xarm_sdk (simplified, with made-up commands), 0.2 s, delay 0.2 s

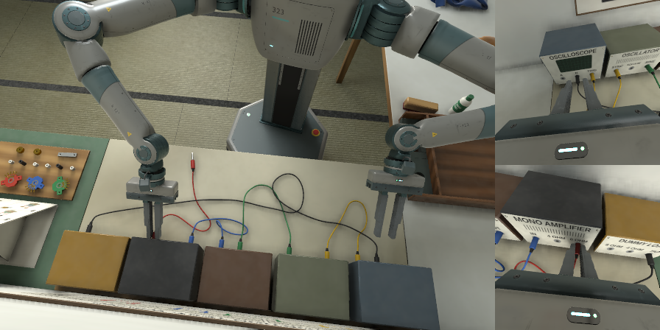R 781 -226 52, 70 14 -70, 20 -98 0, 13. L 595 390 113, 81 16 -57, 19 -98 0, 28. Camera 866 77 925, -39 -12 -91, -30 95 1
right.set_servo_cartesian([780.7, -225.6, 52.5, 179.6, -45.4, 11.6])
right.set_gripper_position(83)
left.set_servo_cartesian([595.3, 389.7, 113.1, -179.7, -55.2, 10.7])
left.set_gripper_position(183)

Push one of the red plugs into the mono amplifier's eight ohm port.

right.set_servo_cartesian([783.3, -223.4, 51.4, 179.9, -45.5, 11.2])
right.set_gripper_position(196)
left.set_servo_cartesian([598.5, 392.2, 110.7, -179.8, -55.1, 10.8])
